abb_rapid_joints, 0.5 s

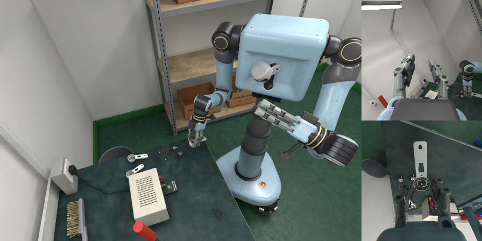R joints -7 -1 132 -8 -106 23, 352 -266 95, 28 -12 -95, 45 89 2, 39. L joints 35 0 104 105 -79 -78, 466 24 525, -5 -95 30, -83 -13 -54, 35. Torso joints 460. Camera 967 66 942, -60 -38 -70, -47 88 -8
T_ROB_R: MoveAbsJ [-7.2,-1.0,131.6,-8.2,-106.0,23.3], vmax, fine, tool0;
T_ROB_R: g_MoveTo 38.8;
T_ROB_L: MoveAbsJ [35.2,0.2,104.4,104.6,-79.0,-78.0], vmax, fine, tool0;
T_ROB_L: g_MoveTo 35.4;
Set_torso [459.6];

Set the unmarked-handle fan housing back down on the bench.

T_ROB_R: MoveAbsJ [-10.1,-2.6,124.9,-13.5,-98.0,31.5], vmax, fine, tool0;
T_ROB_R: g_MoveTo 29.3;
